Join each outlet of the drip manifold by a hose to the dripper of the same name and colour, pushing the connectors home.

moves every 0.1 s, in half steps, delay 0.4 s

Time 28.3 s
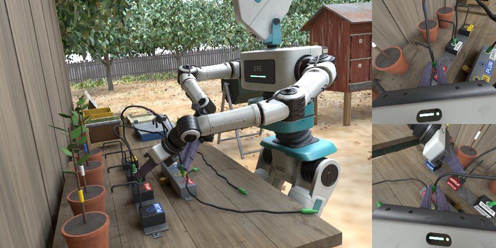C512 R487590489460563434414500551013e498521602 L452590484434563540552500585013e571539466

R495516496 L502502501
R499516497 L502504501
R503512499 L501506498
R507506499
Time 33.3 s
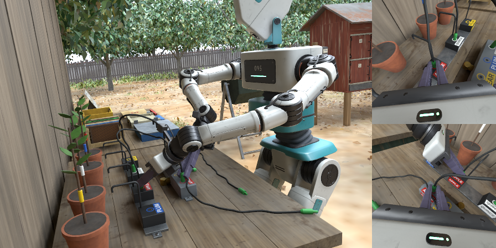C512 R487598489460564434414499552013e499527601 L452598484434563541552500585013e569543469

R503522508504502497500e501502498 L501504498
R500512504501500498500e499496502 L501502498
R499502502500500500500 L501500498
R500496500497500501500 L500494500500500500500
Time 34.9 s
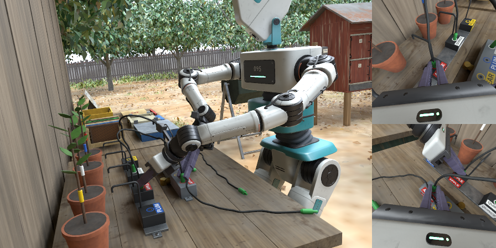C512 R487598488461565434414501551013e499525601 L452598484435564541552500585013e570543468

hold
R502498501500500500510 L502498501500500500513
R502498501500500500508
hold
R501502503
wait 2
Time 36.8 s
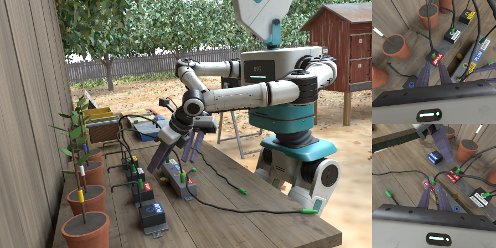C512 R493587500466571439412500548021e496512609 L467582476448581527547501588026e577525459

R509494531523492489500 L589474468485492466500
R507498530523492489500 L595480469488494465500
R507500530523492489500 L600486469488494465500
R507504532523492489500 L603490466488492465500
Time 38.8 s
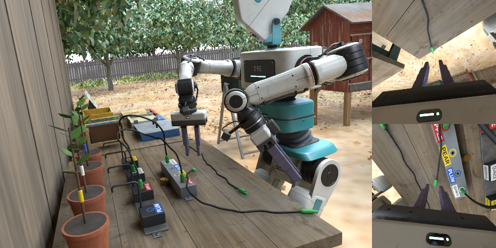C512 R498594531503599513402500522032e503511595 L569587442558581488520500598032e602512449

L500508500
hold
hold
R500502500 L500502500
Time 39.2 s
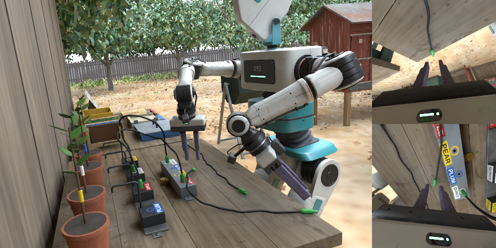C512 R497598532504598517402500520032e504514593 L573598441563577489518499598032e600517449

R497514501 L498514499
R497530501502502501500 L496530498498502499500
R500542500 L498540499
R500544500500500500500 L500542500e482512505
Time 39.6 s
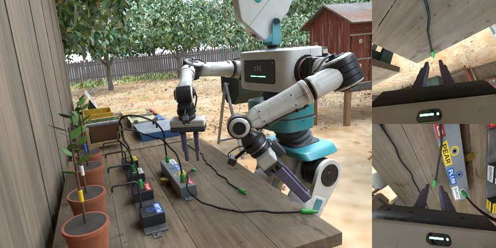C512 R497598532504598517402500520032e504514593 L573599441563577489518500598032e600517449

R499536502 L500536500
R499524502 L498524499
R500512500 L500512500
L500504500
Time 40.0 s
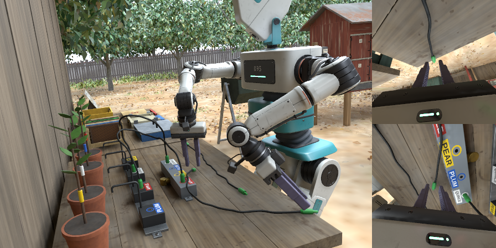C512 R497605532504598518402500521032e504517591 L573606441563576488519500598032e598520450

hold
R500500500500500500468 L500500500500500500468
hold
hold
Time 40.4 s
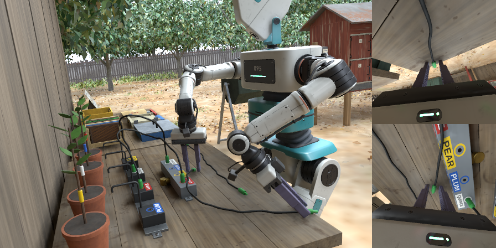C512 R497610532504598517402500521032e504521591 L573610441563576487519500598032e595521450

hold
hold
hold
hold
hold
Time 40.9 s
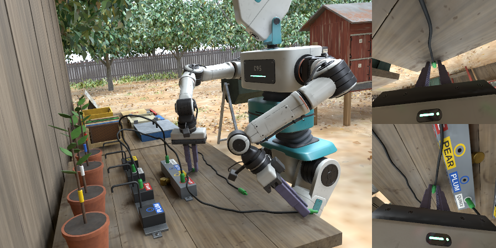C512 R497610532503598517402500521013e504521591 L573610441563576487519500598014e595521450

R502482501498502499500 L498478499501500503500
R504460500496504500500 L496452500502500505500
R506438501490508502500 L486426502503500513500
R506426501485514504500 L477410502504500520500
R504422502481520506500e483438554 L463406502507500526500
R502426501479522507500e487438558 L449412504507502530500
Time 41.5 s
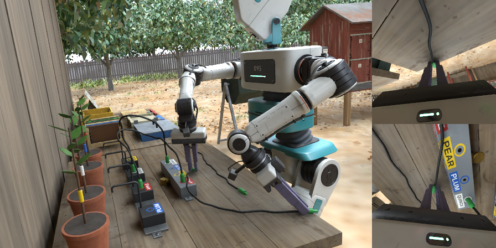C512 R497608532504598517402500521013e504520592 L573609441563577488519500598013e596521450

R501434498476522508500 L437420502507502532500
R497442496476524508500 L428428502507500532500
R494450495477524511500 L420440503507500535500e503478504
R494456495478524514500 L416450503507502535500e497476505
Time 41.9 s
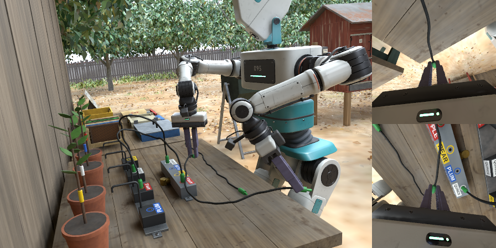C512 R498593532501600506405499531013e500508601 L567590441551586490520500598013e606513448

R492464494477524515500 L413456504507502535500
R490470493477524515500 L412462506507502537500
R489474495479524516500 L411470505507502537500
R489478495479524516500 L410476503509502536500
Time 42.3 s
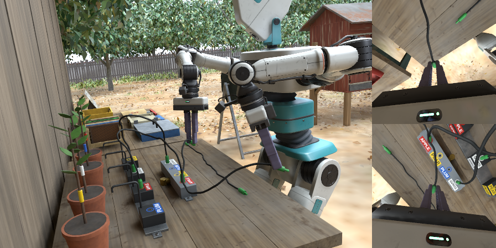C512 R497580531493599488412500547013e499498613 L552574442527596494520500598013e609507449

R486484493480524517500 L407484503509500536500
R484488492481526520500 L404488504508500538500
R484492492481526520500 L404492504507502537500
R484496492483524521500 L404496504507502537500
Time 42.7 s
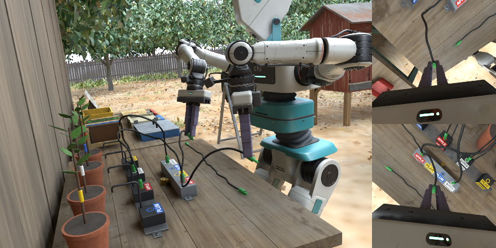C512 R496573530478594474422499563013e500491620 L533566443501600499522500598013e607505449

R482502491484524523500 L404504504509502536500
R480506490484524523500 L404510504509500536500
R478512491484526523500 L407518503508500538500e482524500
R476516490486526524500e514514440 L406524505508502538500
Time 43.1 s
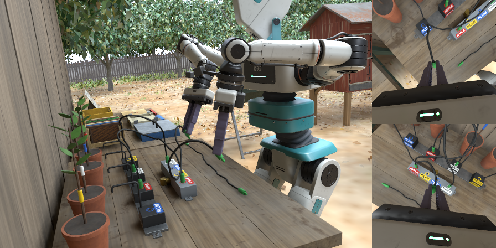C512 R492570528460585466435500576013e502486619 L512563443475597506523500597013e603507450

R474524489488524525500e516524432 L408536506509502536500
R472534489488524525500e515536429 L411548503507500535500
R468546489490522524500 L420562505508500533500
R468552489492520521500 L431570504507500530500
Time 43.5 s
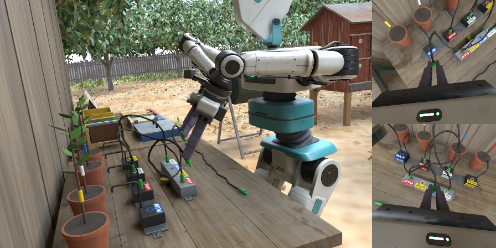C512 R488571526440572466451500587013e504487611 L491565444450586513524500597013e598512450

R471552490495512511500 L453572501
R478546494 L472564502
R485534495 L487548503499500502500
R490522497 L496532503
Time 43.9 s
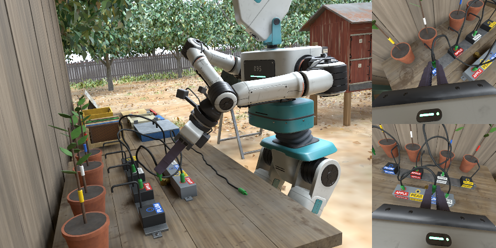C512 R482579524422557473467499594013e508495596 L472574446431570518525499597013e591523452

R496512498 L501520498
R498506499 L500510500
R498504499
R500502500
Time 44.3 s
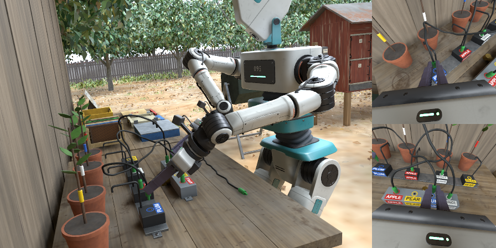C512 R476589522418552476472500596013e508504590 L464587446425564519525500597013e586533455

hold
hold
hold
hold
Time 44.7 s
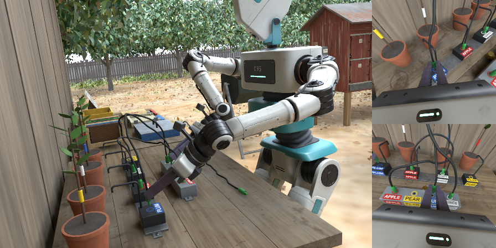C512 R476591522418552476472500596013e507506590 L464590446425563519525500597013e585534455

hold
hold
hold
hold
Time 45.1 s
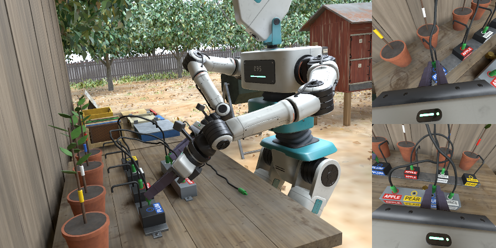C512 R476591522418552476472500596013e507506590 L464590446425564519525500597013e585534455

hold
R500510500 L502508501
R500518500 L501516503
R501518498e493528501 L501518503
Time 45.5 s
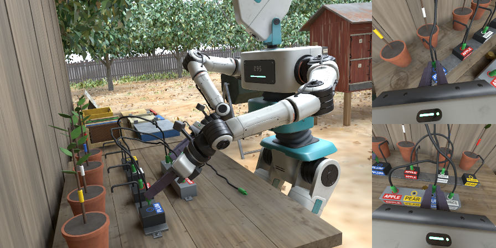C512 R476591522418552476472500596013e507506590 L464590446425564519525500597013e585534455

R498514499e491528505 L500516500
R499516502e495522502 L500516500501500498500
R500516500 L502518501
R502518501501500498500 L504524500500502496500
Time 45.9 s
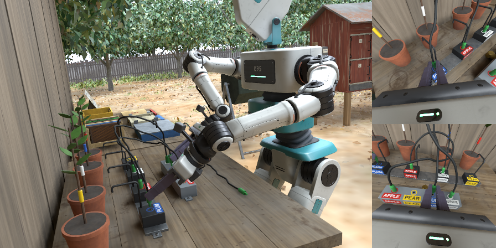C512 R476593522418552476472500596013e507507589 L465592446425564519525500597013e585535456

R502524501503500495500 L504534500
R502530501504498493500 L506542501500500491500
R502532501 L508546502
R502528501504500493500 L508542502
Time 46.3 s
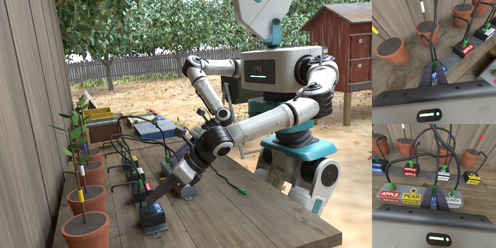C512 R476595522418552476472500596013e506512590 L465594446425563519525500597013e585537456

hold
R502528501 L508542502
L508542502499502488500
hold
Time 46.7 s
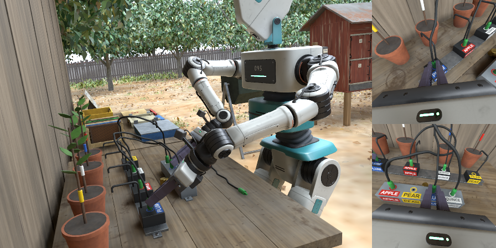C512 R476597522418552475471500596013e506513590 L465596446425563519524500597012e584538457

R502532501504498491500 L509544500500502487500
R504538502505498489500 L511554501
R504546502506498487500 L511562501499502484500
R504550502507500486500 L513568502
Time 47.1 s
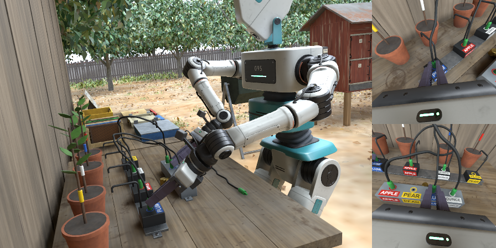C512 R476597522418552476472500596013e506514589 L465596446425563519524500597012e584539457

R504552502 L513572500500502482500
R505552503507498486500 L513574500
L515576501498504481500
R507546504 L516574499
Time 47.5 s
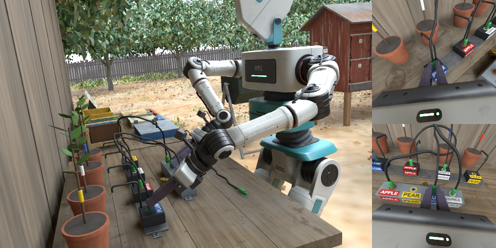C512 R476597522418552476471500596013e506514590 L465596446425563519524500597012e583539458

L516572499498502481500
hold
hold
R505534503505500489500 L511550501498502486500
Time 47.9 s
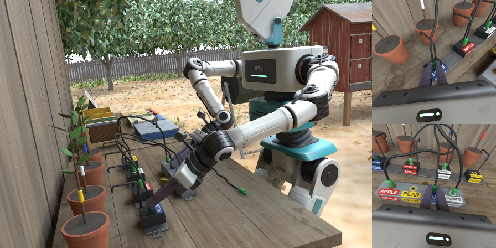C512 R476598522418552476471500596013e506515590 L465597446425563520525499597012e583539458

R504522502503500495500 L506532501497502492500
R502512501502500496500 L504516502497502496500
R500502500501500498500 L500502500498502499500
R498496499500500500500e504488495 L497494501500500500500
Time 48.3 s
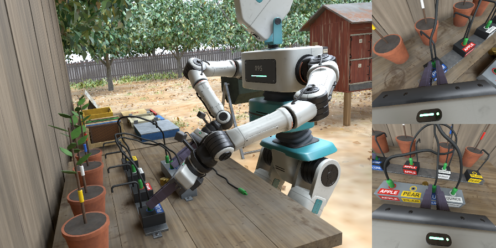C512 R476598522418552475471500596013e506515590 L465597446425563519525499597012e583539458

R498494499e504488495 L497488501
R498492499 L497488501501500503500
hold
hold
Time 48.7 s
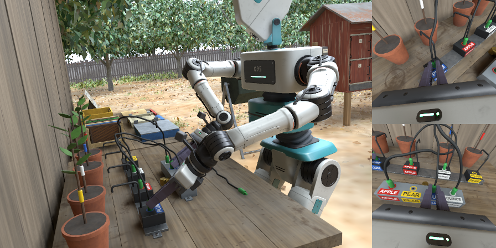C512 R476598522418552476471500596013e506515590 L465597446425564519525500597012e585539457

R502498501500500500500 L502498501500500500500
hold
hold
hold
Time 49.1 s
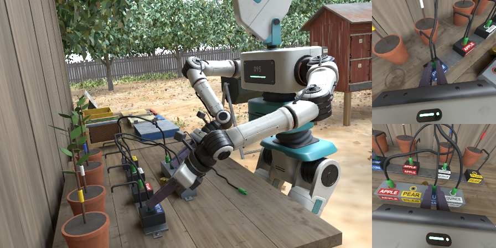C512 R476598522419553476471500596013e506513589 L465597446426564519525500597012e585538457

R502498501500500500500 L502498501500500500500
hold
hold
hold
R502498501500500500513 L502498501500500500514
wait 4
L501506498500500500500
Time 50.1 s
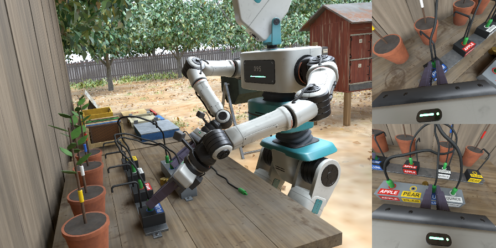C512 R476598522419553476472500596013e506513590 L465597446426565519525500597012e584538457

L500504500
R507494504499500502500 L507490499501500503500
R521480508499498502500 L520472496499502502500
R530468510504490493500 L529460492496506494500
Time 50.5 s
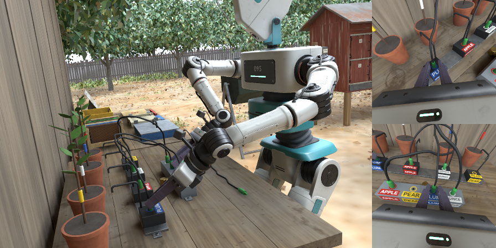C512 R476597522419553476472500596026e506513590 L465597446426565519525500597026e584538457

R534464517507482481500 L534460494495512482500
R531466522510476476500 L534460499494514477500
R529468523511474474506 L534462499492514476506
R523468525512474475500e487442576 L535466502492514476500
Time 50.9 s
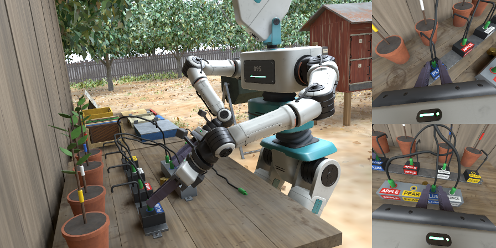C512 R478596523419553475471500596026e506511590 L467594445426564519525500597026e587536455

R521468530514474476500 L534468503492516476500
R519470534514476476500 L532468507489516477500
R515472537516476477500 L534470508489514477500
R515474538518474477500 L532472511489514477500
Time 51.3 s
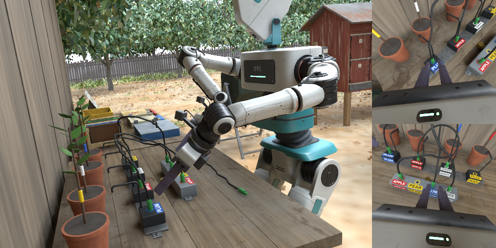C512 R485588527433566467455500589026e502499603 L474585445438575522534501594026e587528454

R513474542519474480500 L535474510487514476500
R511474546519474480500 L535474515486514478500
R509476549520474481500 L535476515488514479500
R508478551522474482500 L535478515486514478500
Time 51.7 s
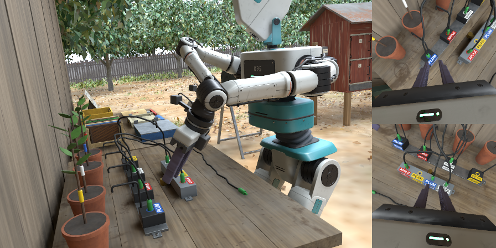C512 R489581534453581464439500579032e501489620 L481578446455586522545500589032e583520456

R508482555522474482500 L535480515486514480500
R507482559523474485500 L538482518486514480500
R506484561523474485500 L538484523486514480500
R505486563525474485500 L538488523486516480500
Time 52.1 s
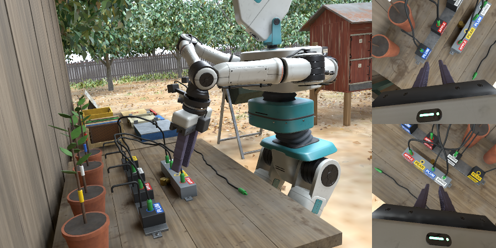C512 R492575544472591469425500566032e501485634 L489572449472594518554500584032e580513458

R501488565526474488500 L540490524483516480500
R501490567528474489500 L540490524483514480500
R501492570527476491500e504494506 L541492525485514481500
R501494572527476491500e505494509 L542498527482514482500
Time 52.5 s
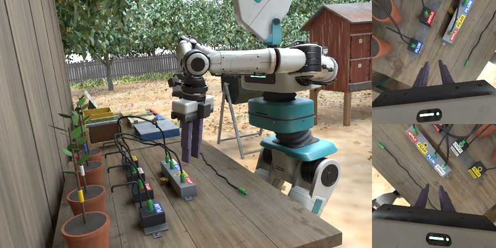C512 R493571557489597481413500550032e501487643 L497568453488599509563501578032e579508460

R500496573526474493500e504496506 L541500529482514482500e502478505
R499500575528474494500 L541502529482514482500
R495504578529476496500 L543506530481514484500
R495510578528476498500 L542512532481514484500
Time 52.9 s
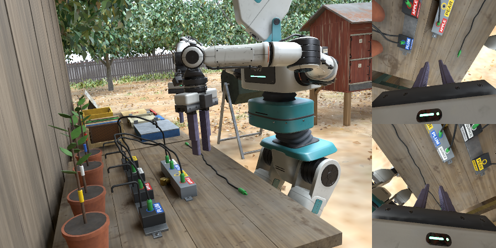C512 R494569572500600499405500532032e501487646 L506566458503600496571500570032e579504461

R497514579528474498500 L542516532481514484500
R497518579530474499500 L542522532481514484500
R495524578529474501500 L542528532480514486500
R494532575528476502500e499504502 L542536532480514486500
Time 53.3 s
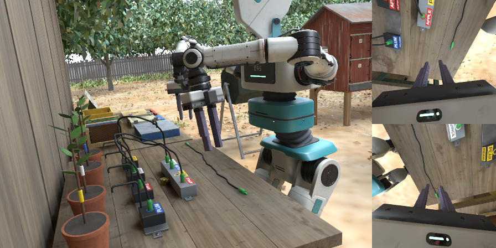C512 R493569588503598519401500514032e502487648 L515567464514597481579501562032e579500462

R494542575528476502500e496508498 L540544533479514488500
R494554571527474504500e491516491 L537558529479514488500
R493568564526474506500 L533572527479512488500
R495572547522478506500e477544478 L525576521482510491500
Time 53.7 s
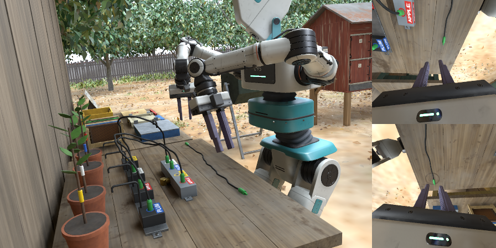C512 R492573605497592539400500494032e501488650 L525572471522591464585501553032e577499463

R497570530516486503500e475558479 L515572514486508493500
R499556515510492503500e480548486 L509558509493506496500
R501542507e489530486 L505542504
R501526503 L502526501
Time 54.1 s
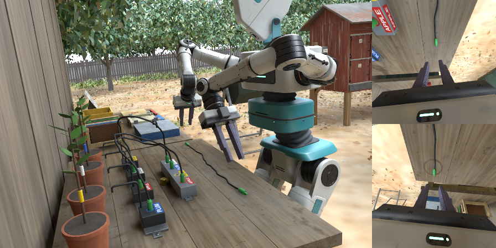C512 R491584621485582556403500475032e500492649 L533584478525581447590500543032e570503468

R500514500 L500514500500500500500
hold
hold
R500502500 L500502500
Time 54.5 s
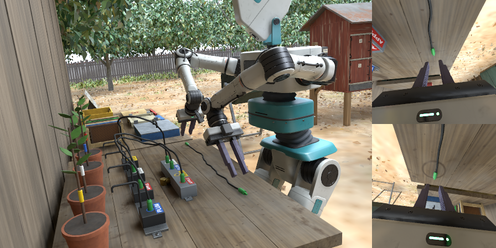C512 R490597625479576561405500467032e495502645 L535597480525577441592500539032e564510472

R500514500500498500500e496520505 L499514502
R500528500e492538507 L497528505500498500500
R500540500 L497540505
R500544500 L498544504
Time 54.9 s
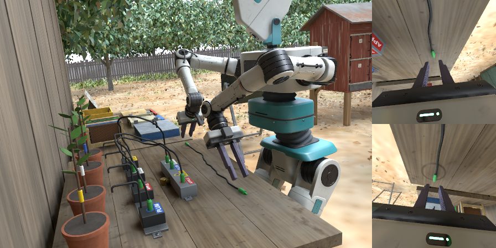C512 R490599626479577561405500468032e495503644 L535599480525576441592500539032e563512472

R501536498 L500536500
R501524498e496526503 L500526500
R500512500
L500504500
